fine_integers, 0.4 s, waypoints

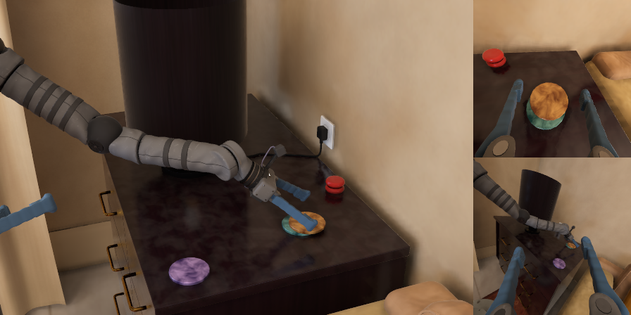R 340 -237 299, 44 89 -9, 83 -36 43, 124. L 867 181 54, 80 9 -59, 10 -99 0, 124. Camera 804 -1089 866, -8 88 -46, 100 9 -1
34006,-23667,29928,-14480,-14400,-17641,12400,86655,18142,5422,-27525,-1395,-14012,12367

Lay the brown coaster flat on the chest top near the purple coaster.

33979,-23666,29940,-14471,-14398,-17641,12400,87352,18335,2801,-27512,-1388,-14040,12367
